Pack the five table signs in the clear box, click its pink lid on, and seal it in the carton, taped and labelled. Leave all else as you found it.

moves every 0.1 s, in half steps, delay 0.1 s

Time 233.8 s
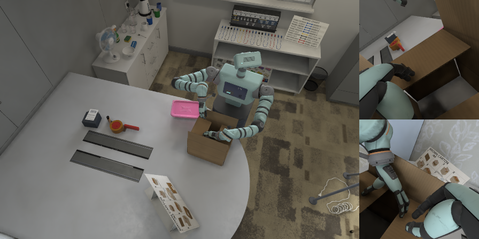C555 R543839499530594483461496408002t513529604i513550605m505537563e490834573 L553871472509597524594500466081t513522597i518399597m504399599e631852482

R581478549496482515500
R588492553494482517500
R583502547496482517500
R572512539496484515500e523480473 Lm498500500
R543526518497490508500e513510474
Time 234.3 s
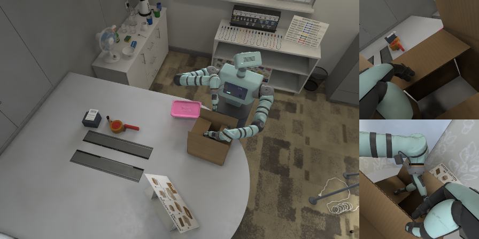C555 R564838511518597482477487404002t513529604i513550605m505537563e496823568 L553871472509597524594500466081t512522597i518399597m503399599e631852482

R512534496500496502500e500528486 Lt502499500
R494526483e497528492
R489512477e497526492 Lm499501500
R489504477
R491506479502500500500
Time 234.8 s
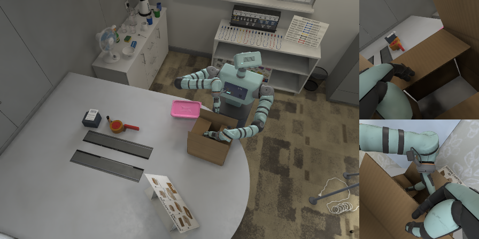C555 R563844507518597483479487403001t513529604i513549605m505537563e496829565 L553871472508597524594500466081t513522596i518399597m503399598e631853482

R491510479 Lt502499501
R491512477
R489512475502500500500i499503501 Lm501501501
R489516477i499504501 Lt500499501
R489522475
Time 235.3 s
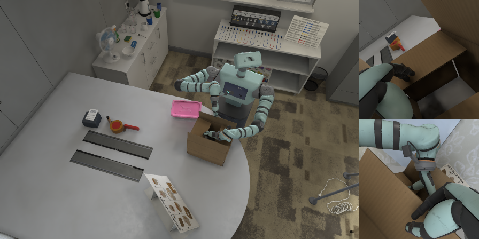C555 R561847502518597485479488403001t513529604i514548605m505537563e496833564 L553871472508597524594500466081t514522597i518399597m502398598e631853482

R488528473502500500500i499505501 Lm502502501
R489540475504498499500
R489552475506498497500i499505501e501552492 Lt498499500e500502500
R491558479506500497500i499504501e501554494
R494556485506500499500m500499499e501550496
